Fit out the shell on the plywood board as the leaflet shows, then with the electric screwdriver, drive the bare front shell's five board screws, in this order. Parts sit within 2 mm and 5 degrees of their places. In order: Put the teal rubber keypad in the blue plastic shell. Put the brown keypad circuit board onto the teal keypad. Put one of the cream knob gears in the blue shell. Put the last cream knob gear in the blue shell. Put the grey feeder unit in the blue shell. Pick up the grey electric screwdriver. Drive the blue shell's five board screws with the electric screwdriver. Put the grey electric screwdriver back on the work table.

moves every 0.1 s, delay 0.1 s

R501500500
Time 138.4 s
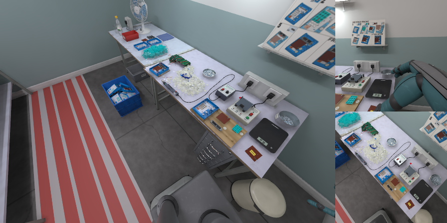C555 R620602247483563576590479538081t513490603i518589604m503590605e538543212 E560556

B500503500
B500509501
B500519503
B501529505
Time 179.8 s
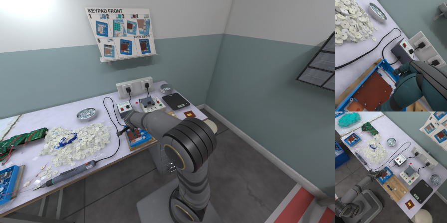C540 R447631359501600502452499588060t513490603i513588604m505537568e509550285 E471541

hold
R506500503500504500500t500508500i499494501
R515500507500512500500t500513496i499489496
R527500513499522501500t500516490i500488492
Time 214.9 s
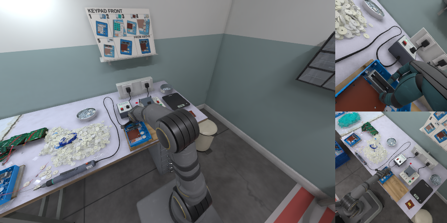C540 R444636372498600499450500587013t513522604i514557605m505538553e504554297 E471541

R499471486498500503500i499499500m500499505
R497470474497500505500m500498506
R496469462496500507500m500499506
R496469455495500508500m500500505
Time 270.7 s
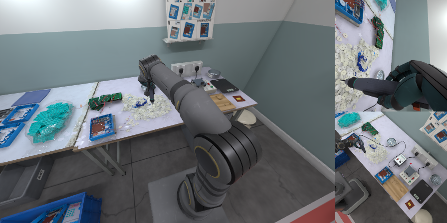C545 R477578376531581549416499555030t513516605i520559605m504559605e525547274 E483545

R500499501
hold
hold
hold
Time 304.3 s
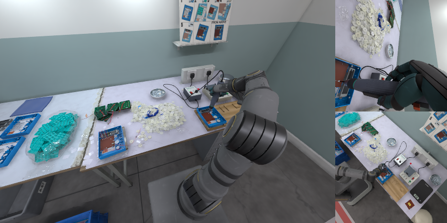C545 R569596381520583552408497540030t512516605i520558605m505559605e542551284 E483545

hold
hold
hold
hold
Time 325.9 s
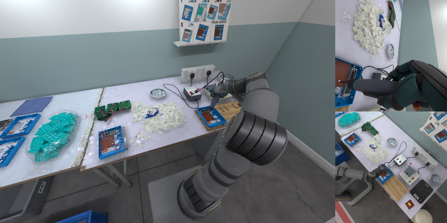C545 R569597380520583552408497540030t513516605i520558605m505559605e541550283 E483545

R499499502498500499500
R499498504497500500500
R499498504497500500500
R499499503
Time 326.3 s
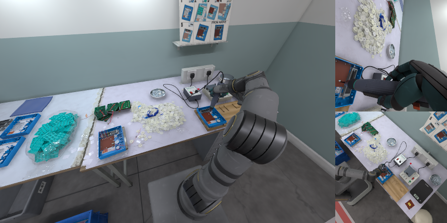C545 R569597381520584550408499540030t513516605i520558605m505559605e542551284 E483545

R499499502498500500500
hold
R499499501
hold
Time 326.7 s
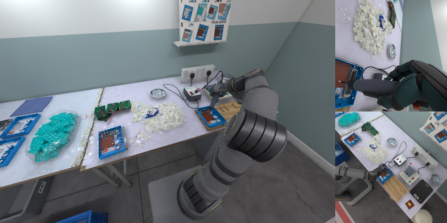C545 R569597381520586548408500540030t513516605i520558605m505559605e543551285 E483545

hold
hold
hold
hold
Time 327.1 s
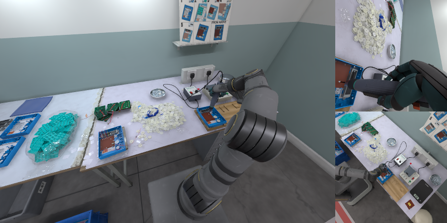C545 R569597381520586548408499540030t513516605i520558605m505559605e543551285 E483545

hold
hold
hold
hold
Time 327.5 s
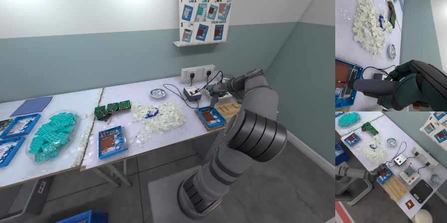C545 R569597381520586548408499540030t513516605i520558605m505559605e543551285 E483545

hold
hold
hold
R500503500
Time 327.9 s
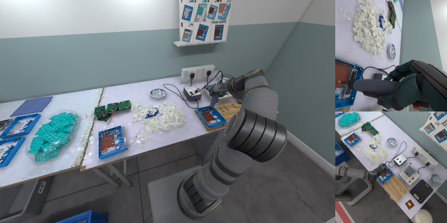C545 R569597381520586548408499540030t513516605i520558605m505559605e543551285 E483545

R500506500
R500506500
hold
hold
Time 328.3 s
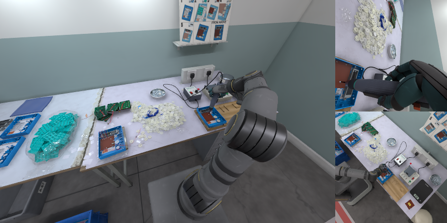C545 R569599381520585548408499540030t512516605i520558605m505559605e543551285 E483545

hold
hold
hold
hold
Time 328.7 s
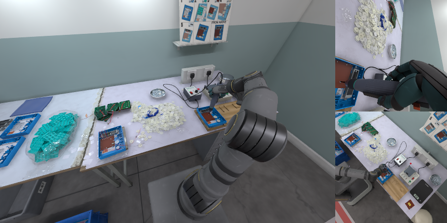C545 R569599381520586548408499540030t512516605i520558605m505559605e543551285 E483545

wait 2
Rt503522494i497488496m501490496
Rt502516497i498491498m501493498
R500500500t502512498i498493499m501495499
Rt501510498i499495499m500497499
Rt501508499i500496499
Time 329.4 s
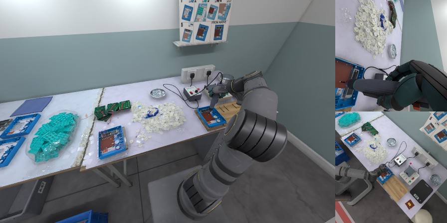C545 R569599381520586548408499540032t513515605i519559605m506559605e543551285 E483545

R500501501t501507499i500496499m500498499
Rt501507499i500497499
Rt500506499m500498499
hold
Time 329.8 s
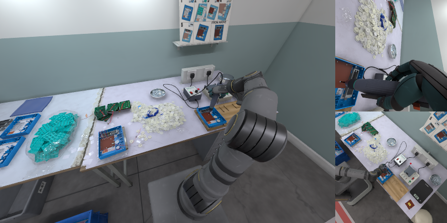C545 R569599381520585548408499540033t513514605i520560605m506560605e543551285 E483545

Rm500498500
Rt501505500i500498500
hold
Rt502507500i500497500
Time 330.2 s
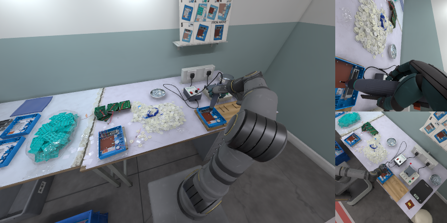C545 R569599381520586548408499540034t512513604i520560605m506560605e543551285 E483545

Rt502511499i499495499m500496499
hold
Rt502511498i499494499m499495498
R500499500
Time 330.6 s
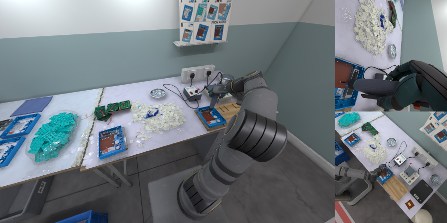C545 R569599381520586548408499540033t512514605i520560605m506560605e543551285 E483545

R500497500
R500494501
R499490501
R499487501
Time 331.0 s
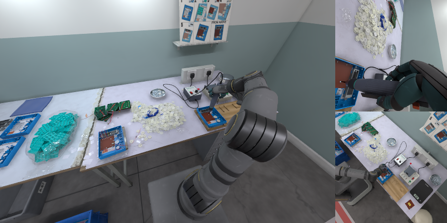C545 R569599381520586548408500540033t514514605i520560605m505560605e543551285 E483545

R499489500
R500493500t499510499
hold
hold
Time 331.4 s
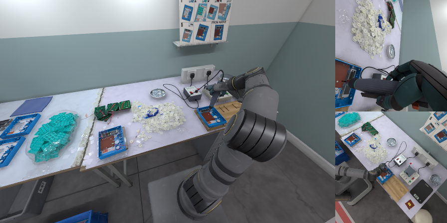C545 R568596381520586548408499540033t514514605i520560605m505560605e543551285 E483545

hold
hold
R499486500
R498474501t500518496i499491498m500492498
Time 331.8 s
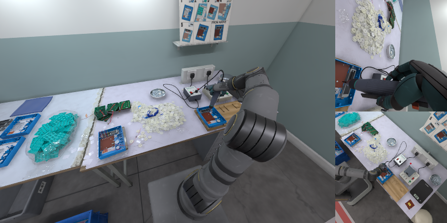C545 R569596381520586548408499540033t513514605i520560605m505560605e543551285 E483545

R491464505501500500500t501527492i498486496m500488496
R482465510t501530491i498485496m500486495
R467474519503500501500i498484496m500485495
R454485526504500501500i498484495e495500503
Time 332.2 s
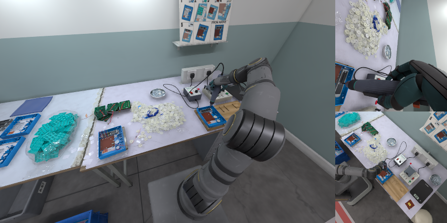C545 R566586383520585548408499540030t513516604i520559605m505559605e542551285 E483545

R445494531505499501500e495500504
R442499532505500501500
R441500532505500501500
R441502533504500501500
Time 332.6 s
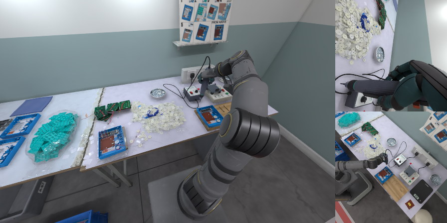C545 R549582393519583552408497539030t512516605i520558605m506558606e540551287 E483545

R440501533504499502500
R441501533505499502500t503530490
R441501533505500502500
R441501533505500501500
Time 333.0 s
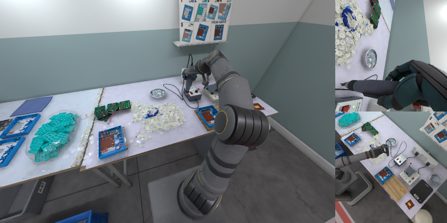C545 R529583404518581556408493539030t512516605i520558605m506558606e540553293 E483545

R441502533505500501500
R441502533505500501500
R441501533505500501500
R441501533505500501500
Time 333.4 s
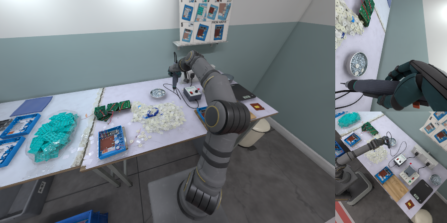C545 R509584416517578560408490539030t513516605i520558605m506558606e537557303 E483545

R441502533505500501500
R443504532505500502500
R451512527505500501500
R463520521504500501500
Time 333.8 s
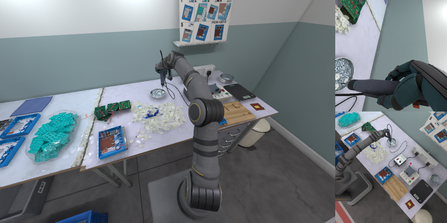C545 R489585427516576563409487538030t513516605i520558605m506558606e527565316 E483545

R477528513
R489530507
R496527502
R499520500
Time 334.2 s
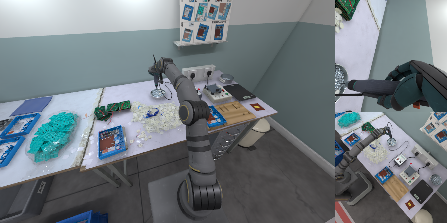C545 R478593433515574566409485538030t513516605i520559605m506558606e522571321 E483545

R500515500
R501512500
R501508500
hold
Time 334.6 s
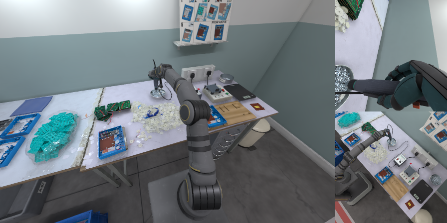C545 R478600434515574566409485538030t513516605i520559605m506558606e523571321 E483545

hold
hold
hold
hold
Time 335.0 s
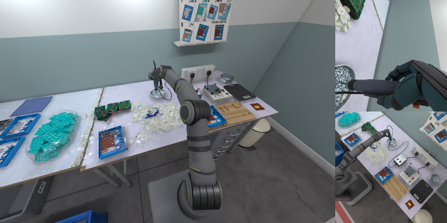C545 R478601434515574566409485538030t513516605i520559605m506558606e523571321 E483545

R501498499
hold
hold
R501498499
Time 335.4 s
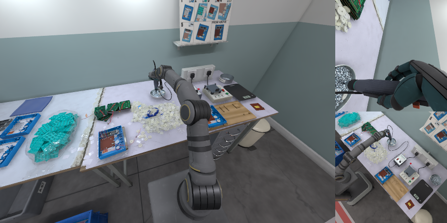C545 R478601434515574566409485538030t513516605i520559605m506558606e523571321 E483545

hold
hold
hold
hold
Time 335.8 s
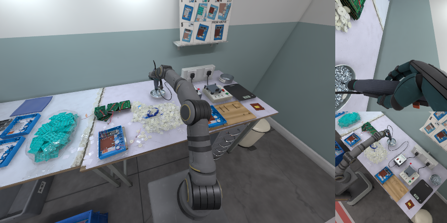C545 R478601433515574566409485538030t513516605i520559605m506558606e523571321 E483545

hold
hold
hold
hold
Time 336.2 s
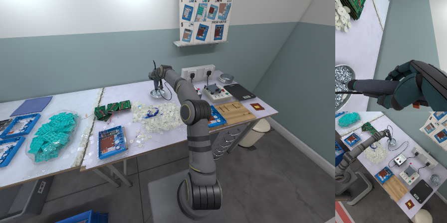C545 R478601433515574566409485538030t513516605i520559605m506558606e523571321 E483545

hold
hold
R501487500t502529491i498485496m499485493
R501475500
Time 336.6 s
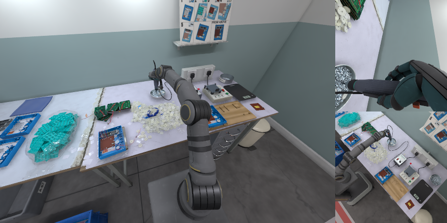C545 R478601433515574566409485538030t513516605i520559605m506558606e523571321 E483545

R501463499
R501460498t501528492i498486496m500486494
R505460496
R512464492
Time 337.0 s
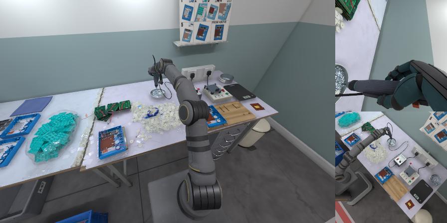C545 R478591433515574566409485538030t513516605i521558605m505558605e522572321 E483545

R527473484499500500500t501527492m499487495
R541483475497500499500
R552492468496500499500
R557497464496500499500
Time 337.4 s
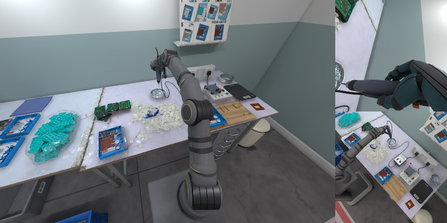C545 R486581429515574565409486538030t513515605i521558605m505558605e525567317 E483545

R558500463496500499500
R558500463496500499500
R558500463495500499500
R558500464495500499500
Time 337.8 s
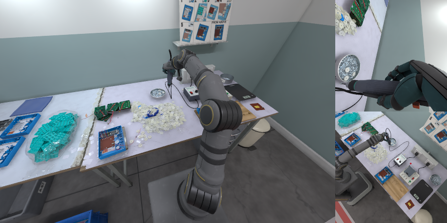C545 R505581416516577562408488538030t513516605i521558605m505558605e535556303 E483545

R559500464495499498500
R559500464495499498500
R558500464495500499500
R558500464495500499500
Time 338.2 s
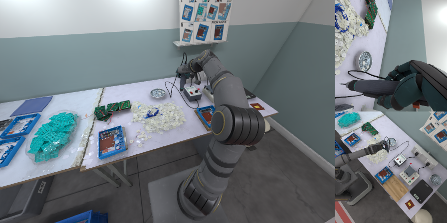C545 R525581404517580558408492538030t513516605i521558605m505558605e538552291 E483545

R558500464495500499500
R559500463495500499500
R559499463496500499500
R558500464496500499500
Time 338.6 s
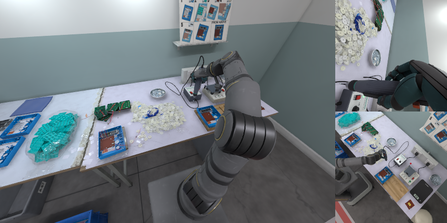C545 R545581391518582554408495539030t513516605i521558605m505558605e537550284 E483545

R556503466495500499500
R552508469495500499500
R540517476
R526525484
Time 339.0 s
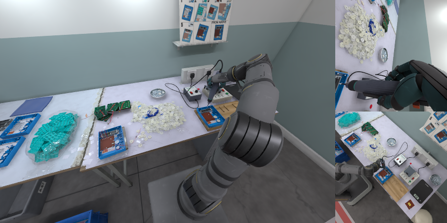C545 R564583379519585550408498539030t512516605i521558605m505558605e539550282 E483545

R513527492
R505524497
R501519499
R500515500
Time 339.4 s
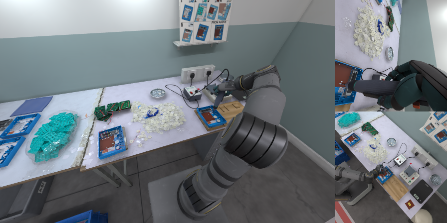C545 R571591374519585549408498539030t512516605i521558605m505558605e540550282 E483545

hold
R500503500
hold
hold
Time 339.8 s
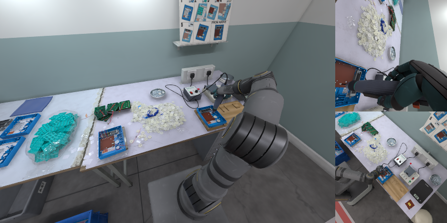C545 R571596374519585549408499539030t512516605i521558605m505558605e540550282 E483545

hold
hold
R499499501
hold
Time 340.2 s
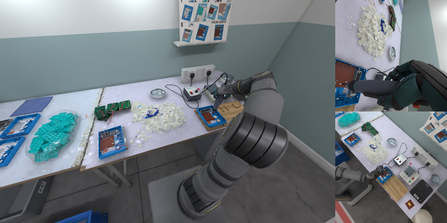C545 R571596374519585549408499539030t512516605i521558605m505558605e540550282 E483545

hold
hold
hold
hold
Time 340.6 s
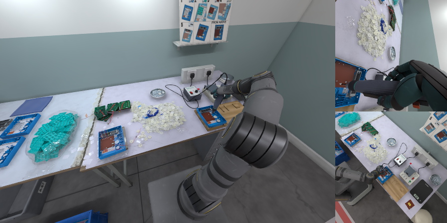C545 R571596374519585549408499539030t512516605i521558605m505558605e540550282 E483545

hold
R499500499499500500500
R498501498498500500500
R498502498
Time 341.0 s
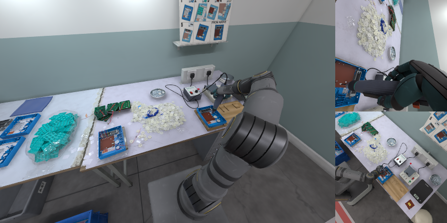C545 R571596374519585548408499539030t512516605i521558605m505558605e540550282 E483545

R498502498498500500500
hold
hold
hold
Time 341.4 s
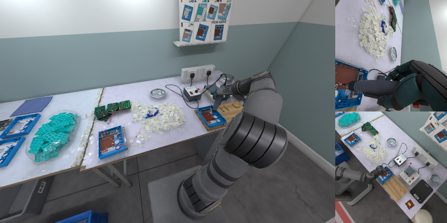C545 R570597374519586546408500539030t512516605i521558605m505558605e540550282 E483545

hold
hold
hold
hold
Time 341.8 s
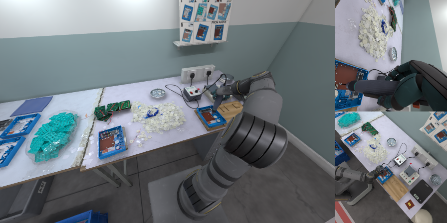C545 R570597374519587546408500539030t512516605i521558605m505558605e540550282 E483545

hold
hold
hold
hold
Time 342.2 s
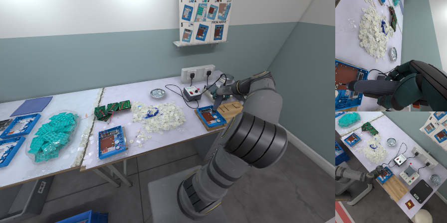C545 R570597374519587546408500539030t512516605i521558605m505558605e540550282 E483545

hold
hold
hold
hold
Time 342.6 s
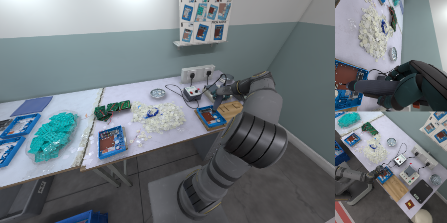C545 R570597374519587546408500539030t512516605i521558605m505558605e540550282 E483545

hold
R499500500
hold
R499500500
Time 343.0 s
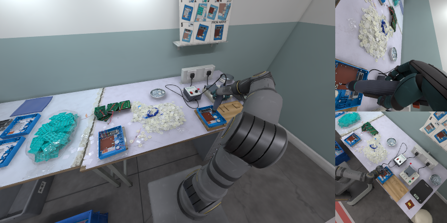C545 R570597374519587546408500539030t512516605i521558605m505558605e540550282 E483545

hold
hold
hold
hold
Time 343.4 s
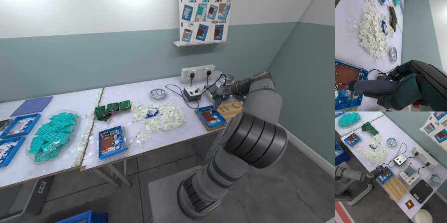C545 R570597374519587546408500539030t512516605i521558605m505558605e540550282 E483545

Rt503527492i497485495m501487494
hold
R499500500
R499504500
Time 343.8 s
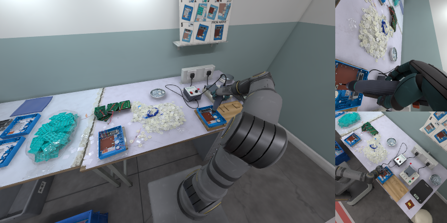C545 R570597374519587546408500539030t513515605i520558605m506558605e540550282 E483545

R499508500t502530491
hold
Rt503532490m499487495
R501505501t507532490i498485496m499486495
